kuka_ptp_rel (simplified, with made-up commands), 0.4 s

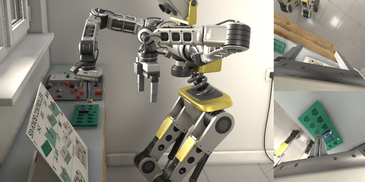R joints 103 20 -110 93 -78 74 20, 446 -51 106, 0 0 -100, 76 -65 0, 5. L joints -14 113 26 126 114 -86 43, 321 312 223, 0 0 -100, 0 100 0, 110. Torso joints 316. Base. Camera 830 1588 710, -33 -89 -33, -94 34 1

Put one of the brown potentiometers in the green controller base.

R: PTP_REL {A1 -4.81, A2 -8.12, A3 -0.91, A4 -8.34, A5 -1.32, A6 -2.52, A7 7.06}
R: GRIP(0.2)
